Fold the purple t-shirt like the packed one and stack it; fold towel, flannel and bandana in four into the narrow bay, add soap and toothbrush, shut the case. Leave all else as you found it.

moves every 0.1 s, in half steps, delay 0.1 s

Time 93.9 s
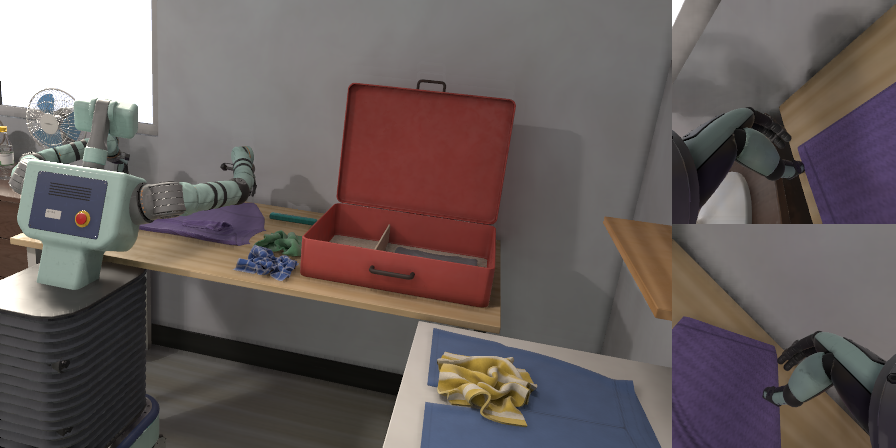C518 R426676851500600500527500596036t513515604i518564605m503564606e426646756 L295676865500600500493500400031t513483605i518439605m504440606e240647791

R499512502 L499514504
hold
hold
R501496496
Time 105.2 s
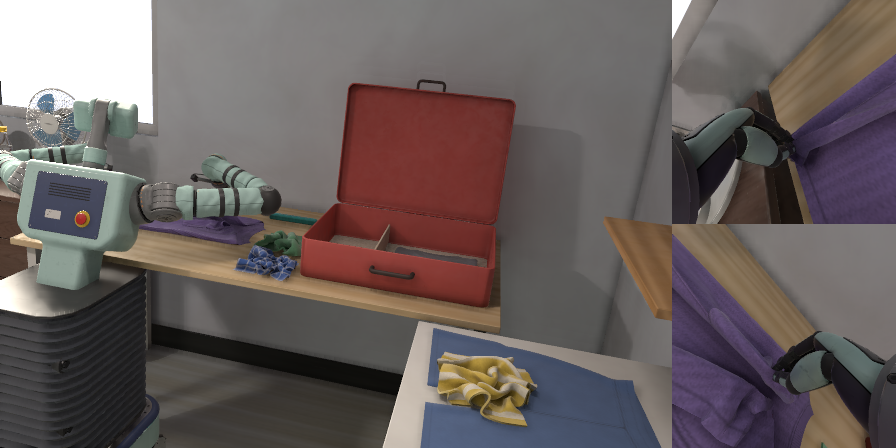C518 R410673790500600500526500597000t513538602i518545605m503544604e456640715 L288681838500600500492500400000t516459602i520451606m504459602e220644779

R495524481 L496510492
R496526483 L498510493
R497524487 L498508493
R498524490 L499510494
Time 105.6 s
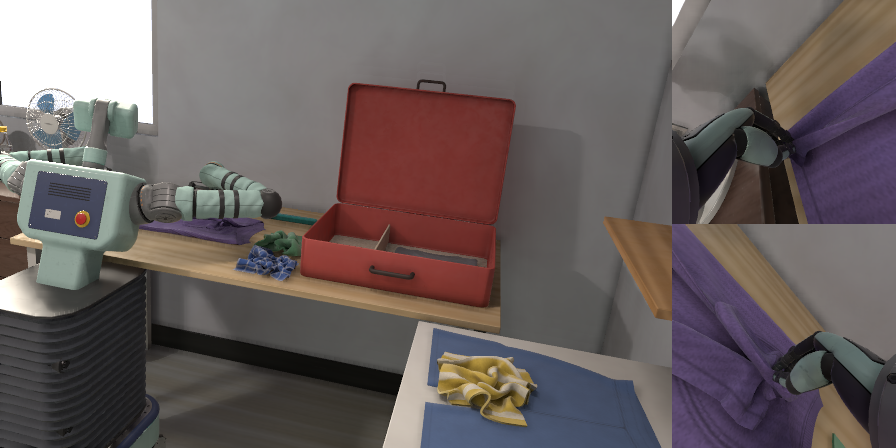C518 R409679786500600500526500597000t513538602i518545605m503544604e457642712 L287683836500600500492500400000t516459602i520451606m504459602e219645778

R498524493 L498510496
R500514497 L500506497
hold
hold
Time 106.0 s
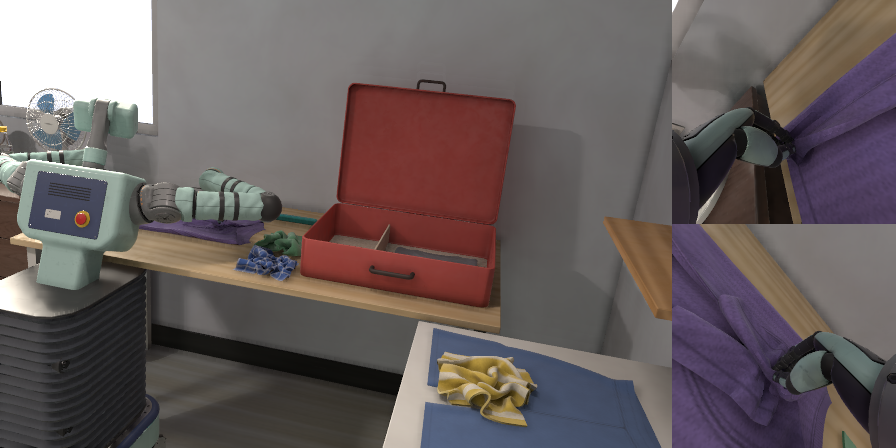C518 R409684785500600500526500597000t513538602i518545605m503544604e457644711 L287686836500600500492500400000t516459602i520451606m504459602e219646777

hold
hold
hold
R500498500
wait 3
Rt503520490i498483492m501493497 L498498496t500483490i497519491m500502499
Rt502510496i499491496m501498498 L498498493t498494497i497512495m500498501
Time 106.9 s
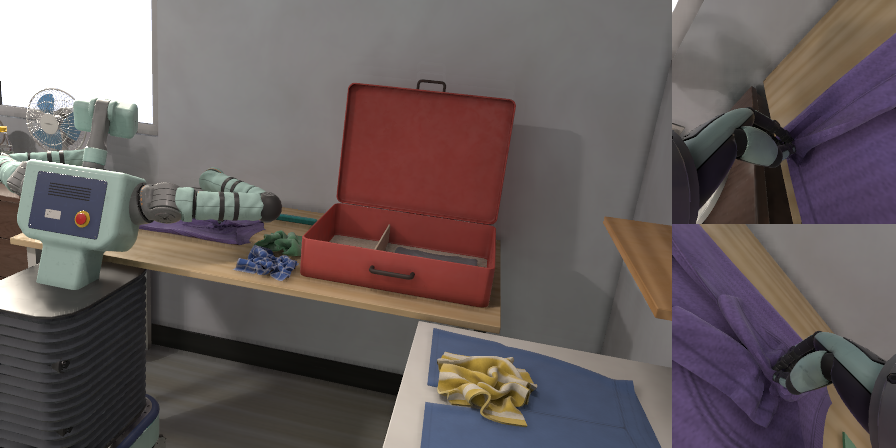C518 R409684785500600500526500597000t513538602i518545605m503544604e457644711 L287686836500600500492500400000t516459602i520451606m504459602e219646777

R498498499t500495501i499502499m500505500 L498498493t497508502i499502499m500492503
R498500499t500493502i499503500m500505501 L498500493t498512503i500501500
R500500497t500485502i499508500m500510501 L498500493t498518503i500496499m500486503
Rt500489502i500506501m500505501 L498500493t498513502i500499499m500492502
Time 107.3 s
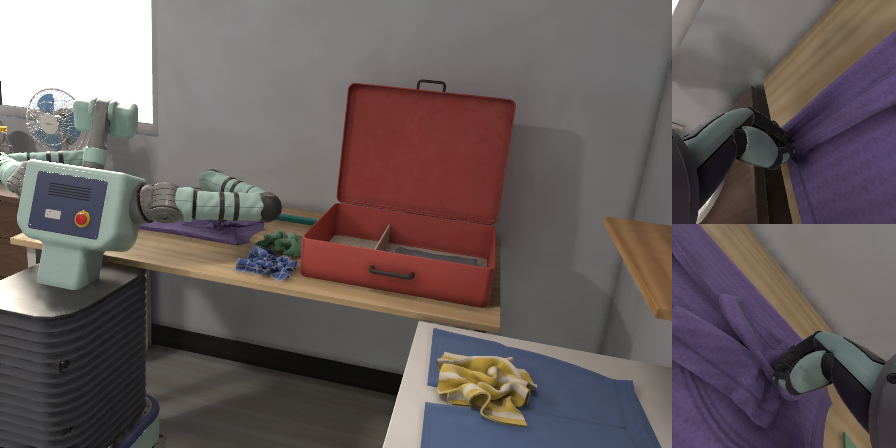C518 R409684785500600500526500597000t513535603i518547605m503547604e457645711 L287686835500600500492500400000t514463603i518450606m504454604e218646777

R500498497t500490500i500508500m500507500 L498498493t499511501i500494500m500492501
R498498499t500498500i500502500m500502500 L498498490t500505500i500495500
R498494499t500497500i500504500m500504500 L497498485t500502500
R498488499i500502500 L494498479i500498500
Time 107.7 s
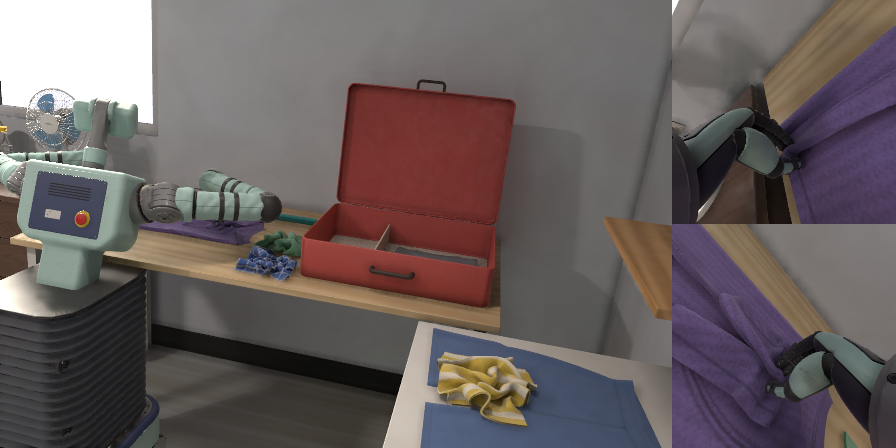C518 R409684785500600500526500597019t513523604i518555605m503554605e457645711 L287686834500600500492500400021t512478605i518446605m504444606e217645776

R500486497i500503500m500503500 L494498476m499499499
R500486497t500498500m500502500 L495498475
R500486497t500499500 L495498475
R500486497t500499500i500501500m500501500 L494496476
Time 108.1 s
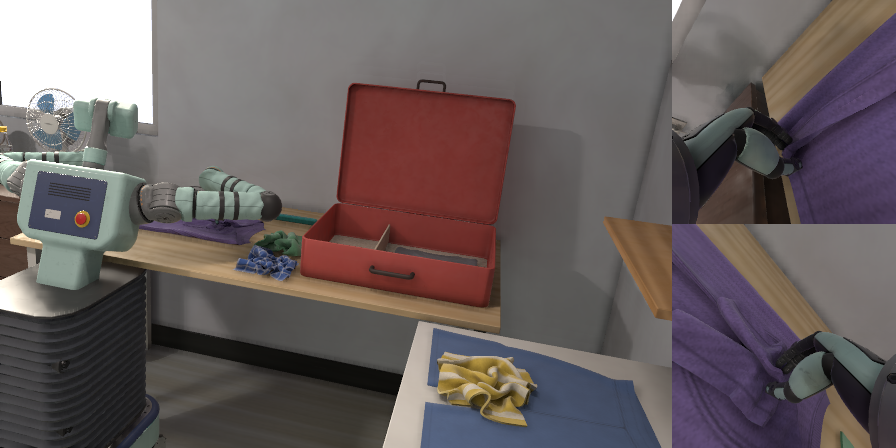C518 R409682785500600500526500597024t513521605i518558605m503557605e457643711 L286687829500600500492500400023t512478605i518443605m503442605e215644774

R500486500t500499500m500501500 L492496475m500501500
R500482500t500498500i500502500m500502500 L494494476t500501500i500499500m501500501
R496474502 L498484480
R493464505t500498500i500502500m500502500 L500472484t500502500i500498500m500499500
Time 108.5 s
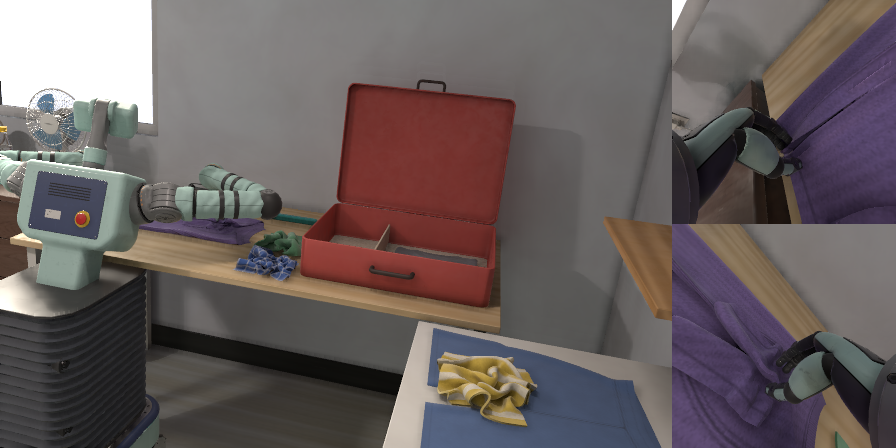C518 R409679785500600500526500597026t512520605i518559605m503559605e457642711 L284686824500600500492500400023t513478605i518443605m503443605e213641771

R493458505 L501466486m500499500
R493456505t500497500i500502500m500502500 L500464487t500502500i500498500m500498500
R491456508 L503458487t500503500i500497500m500497500
R487454513i500502500m500502500 L507450488t500502500i500498500m500498500
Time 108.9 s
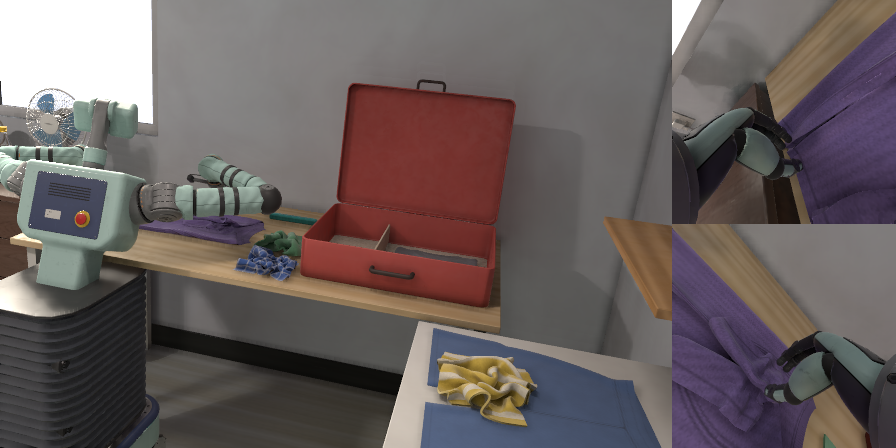C518 R407671787500600500526500597030t512518605i518561605m503561605e456638714 L284680821500600500492500400026t512480605i518441605m503441605e212637770

R486452514t500498500m500502500 L509446489t500504500i500497500m500496500
R487456513 L507450488m500497500
R492472506 L505468491i500498500
R496488499
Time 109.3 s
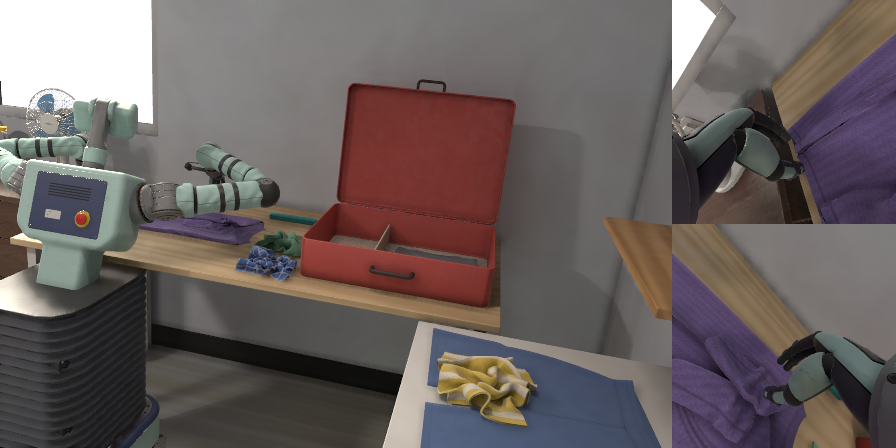C518 R405662790500600499526500597035t512516605i518563605m503563605e454635720 L286670819500600500492500400033t512484605i518438605m503437605e213633771

R500496497
hold
B500500501
B499499510
B497498525
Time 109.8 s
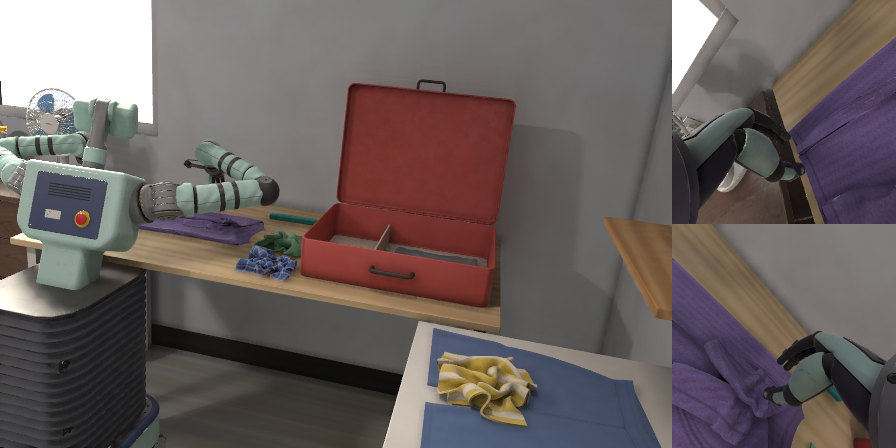C518 R404661790500600500526500597035t512515605i518563605m503563605e454634721 L286668819500600500492500400035t512485605i518437605m503437605e213632771

B495497541
B494496554
B493495562
B493495563
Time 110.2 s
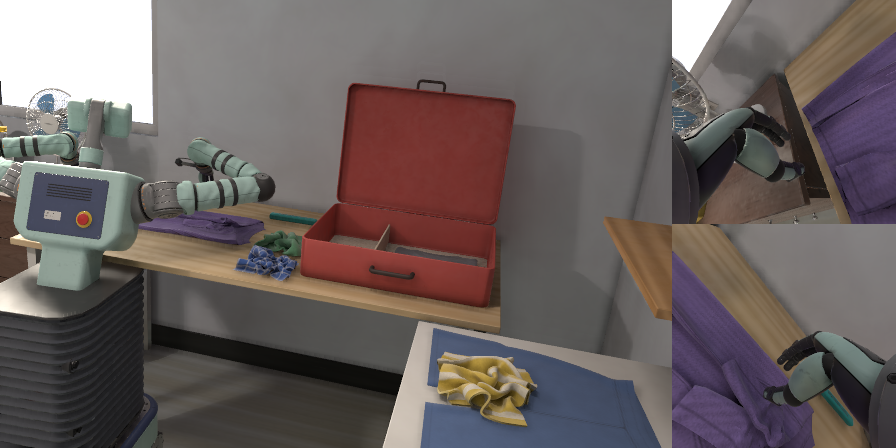C518 R391661797500600500514500599035t512515605i518563605m503563605e448634734 L270668812500600500503500400035t512485605i518437605m503437605e203632756

B494495558
B495496547
B496498532
B498499514
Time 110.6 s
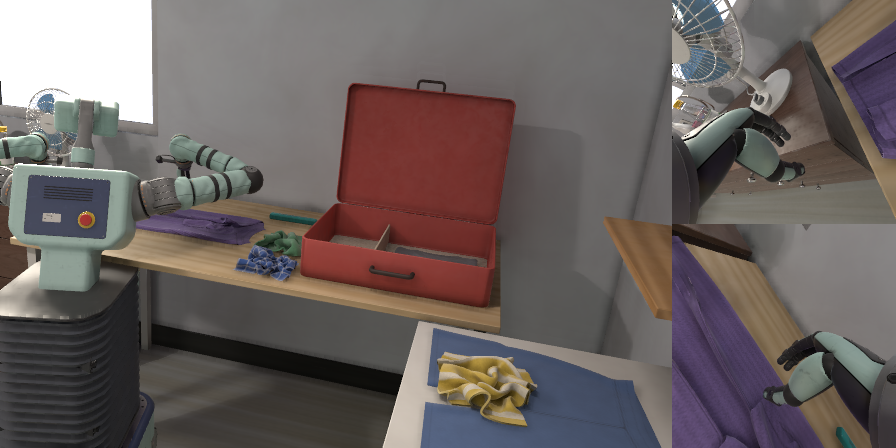C518 R370661805500600500497500600035t512515605i518563605m503563605e437634753 L248668798500600500521500402035t512485605i518437605m503437605e192632732

hold
hold
L501496498
hold
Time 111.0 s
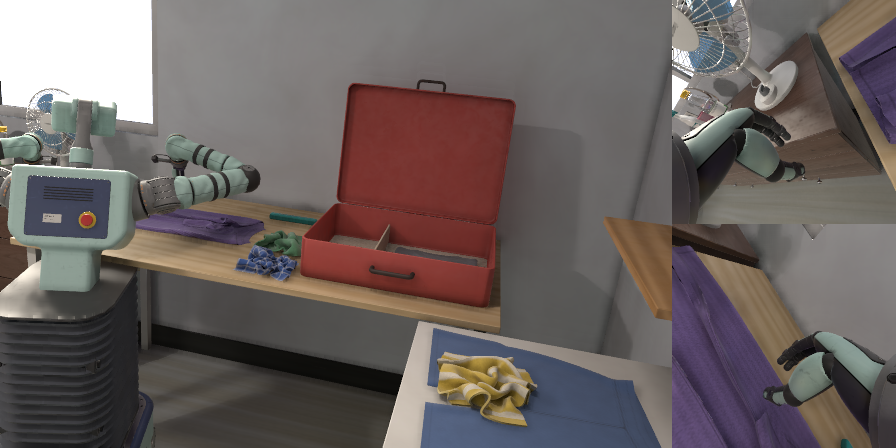C518 R366661806500600500494500600035t512515605i518563605m503563605e436634755 L246668796500600500523500403035t512485605i518437605m503437605e191632728

hold
hold
hold
Re500494500
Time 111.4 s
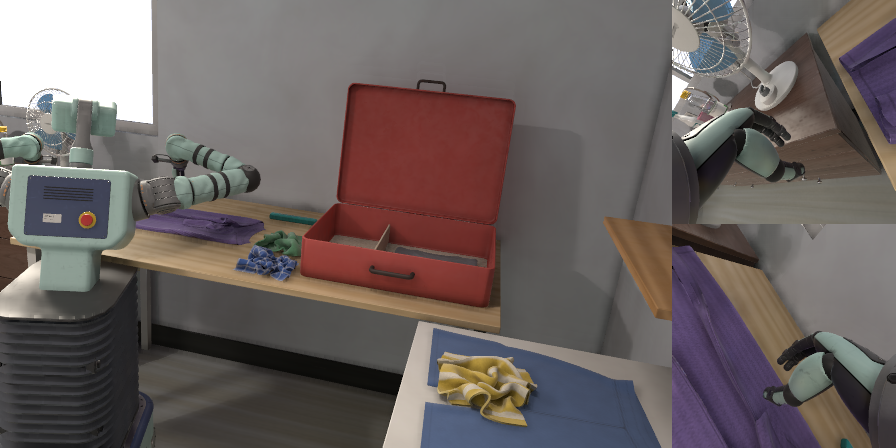C518 R367661806500600500494500600035t512515605i518563605m503563605e436634755 L246668796500600500523500403035t512485605i518437605m503437605e191632728

Re502474494
Re503462490
Re502456488
Re498456490
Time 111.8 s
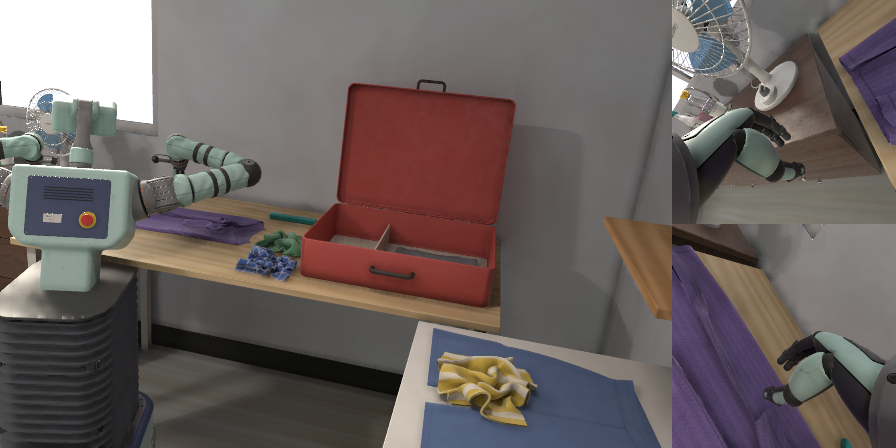C518 R367661806500600500494500600035t512515605i518563605m503563605e436629753 L246668796500600500523500403035t512485605i518437605m503437605e191632728

Re498464493
hold
hold
hold
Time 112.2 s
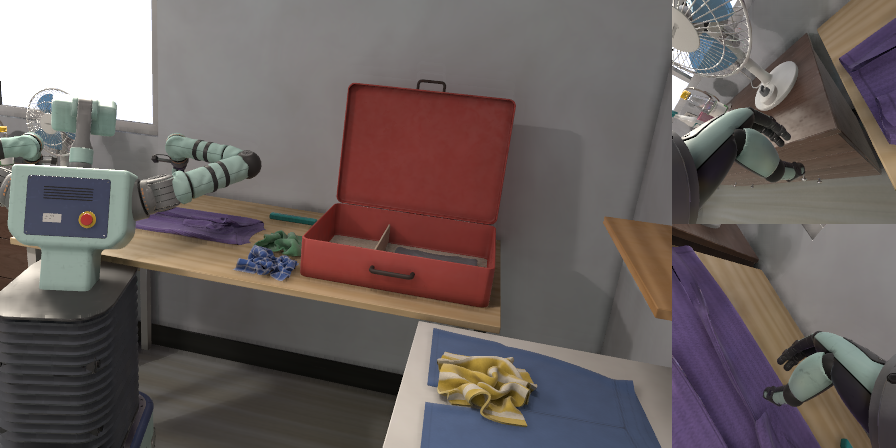C518 R367661806500600500494500600035t512515605i518563605m503563605e436621751 L246668796500600500523500403035t512485605i518437605m503437605e191632728

R497498500500498500500 L503496497500502500500
R475498508500490500500 L509496495500516500500
R451498519500484500500i500501500 L518494494500530500500i500499500
R440500526500480500500e459510549 L521494494500534500500
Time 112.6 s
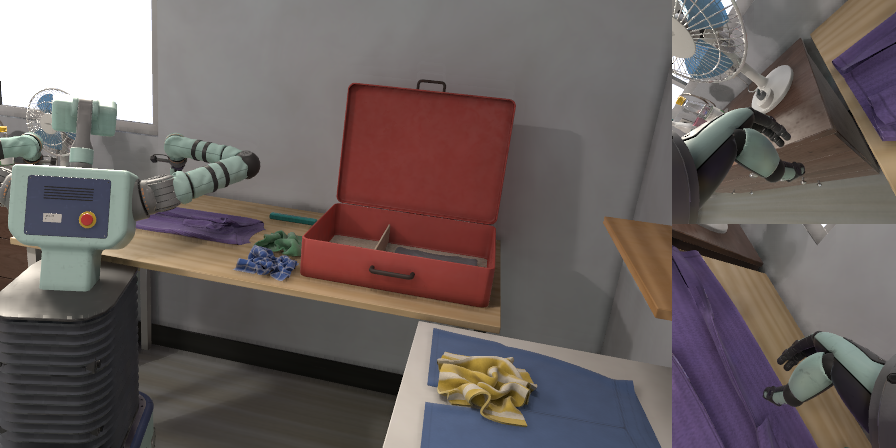C518 R363661807500600500489500599035t512515605i518563605m503563605e435622753 L247668795500600500515500401035t512485605i518437605m503437605e191632728

R440500526502478501500m500501500 L522494495500534500500m500499500
R443498525502480501500 L522494495501536498500
R443498525502480501500t501499500 L522492492501536498500t501501500
R441500524502478501500 L522494492500536500500
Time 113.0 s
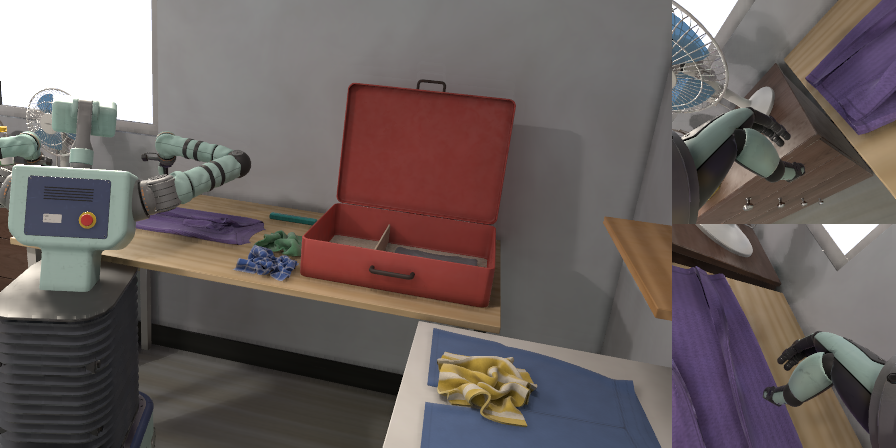C518 R350662814501600499474501597036t512515605i518564605m503564605e426624763 L252668795500600500488500401036t512485605i518436605m503436605e190634726

R441500524502478501500i500501500 L524494494500536500500
R441500524502480501500 L522496495498536499500t500501500
R443500525502480501500t500499500m500501500 L521494494498534499500i500499500m500499500
R443500525502478501500 L522494492501534498500
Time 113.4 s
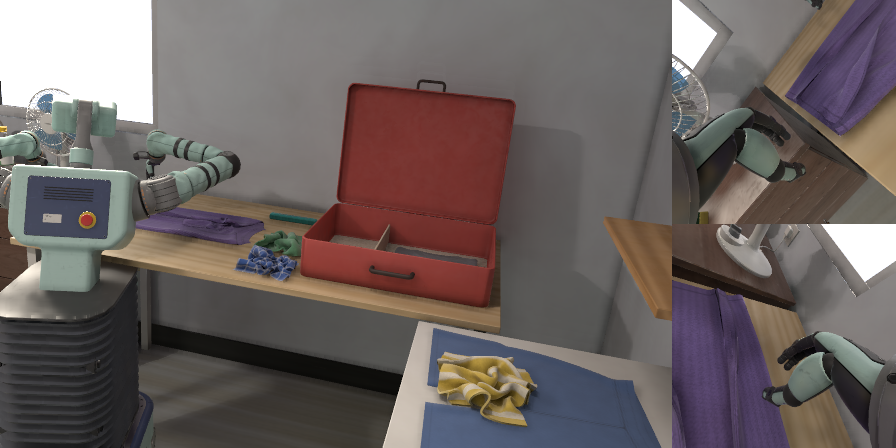C518 R336662819501600499459501591037t513514605i518564605m503564605e416627771 L257667794500600500461500408037t513486605i518436605m503436605e190635727

R441500524502478501500 L524494494501536498500
R441498524502480501500 L524494494500536500500
R443500525502480501500i500501500 L524494494500536500500t500501500
R443500525502478501500 L522494492500536500500
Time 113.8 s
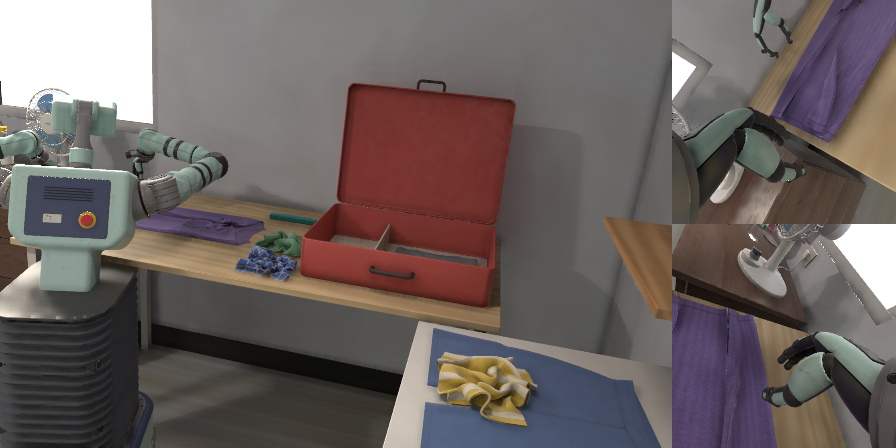C518 R323663825501600499445501583039t513514605i518565605m503565605e405630777 L262666793500600500438500422038t513486605i518435605m503435605e191638729

R444502524502480501500 L524496494500534500500
R452508520503484503500 L525504498500532500500
R459518515503486503500 L527512502500532500500
R462522515502486501500 L529516503500532500500
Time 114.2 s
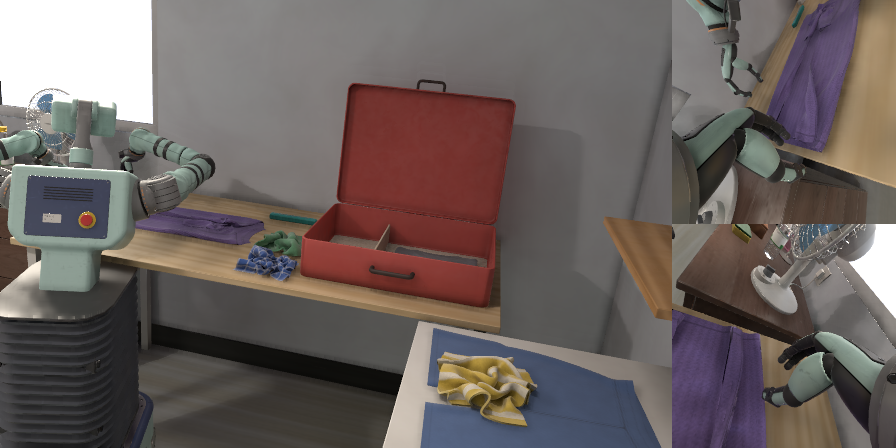C518 R311665831500600500433500574039t513514605i518565605m503565605e393634781 L267667792500600500419500441039t513487605i518435605m503435605e193642734

R462522515500486500500 L529518503500532500500
R461522512502486501500 L527518502500532500500
R461520512502486501500 L527516502500530500500
R463520513502486501500 L527516502500530500500
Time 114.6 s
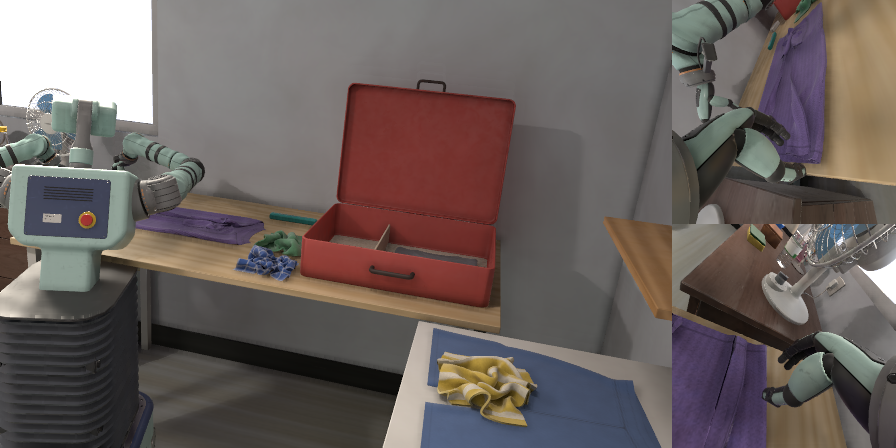C518 R302671834500600500425501567039t513514605i518565605m503565605e384638782 L273672793500600500407500462039t513487605i518435605m503435605e197649740

R463520513502488501500 L529516503500532500500
R463520513502488501500 L529516503500532500500
R464520512502488501500 L527516502500528500500
R479512506502492501500 L516508500501518498500
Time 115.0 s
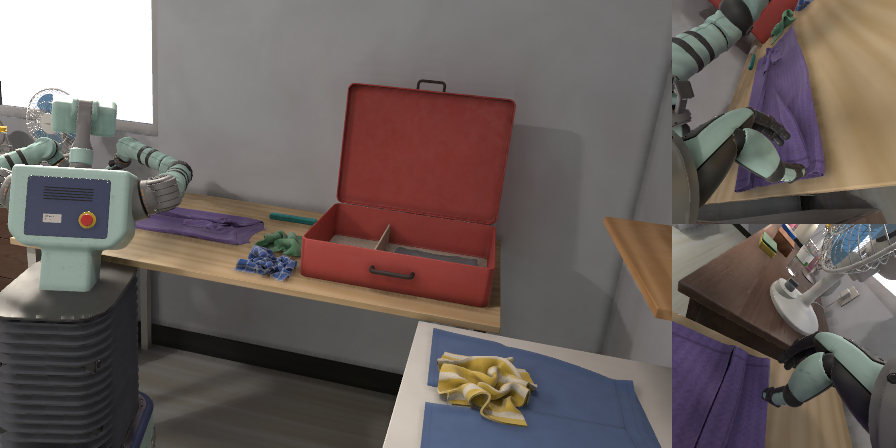C518 R293676838500600499419500559039t513514605i518565605m503565605e373642783 L279676794500600499401500486039t513487605i518435605m503435605e203654747

hold
L503496497
hold
hold
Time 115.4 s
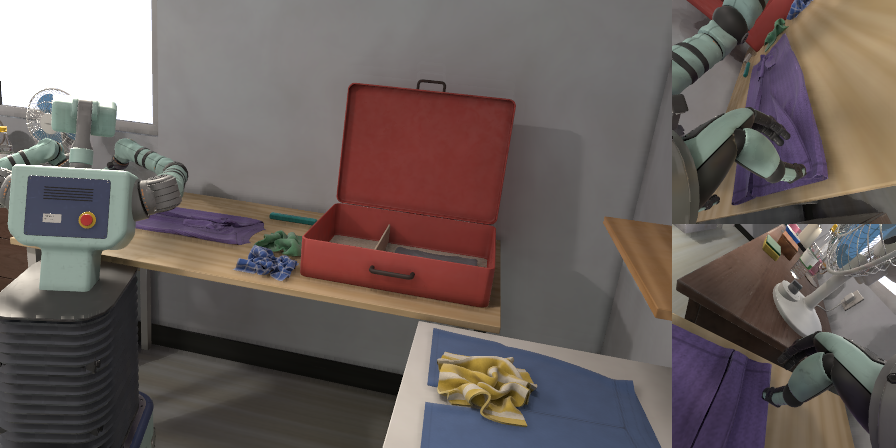C518 R291677839500600500418500557039t513514605i518565605m503565605e369643782 L280677794501600500400501491039t513487605i518435605m503435605e205655749

hold
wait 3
R504510493500498500500 L503510497500502503500
R502524491500494500500 L502526494500504503500
R502530491500492500500 L504530493500506500500
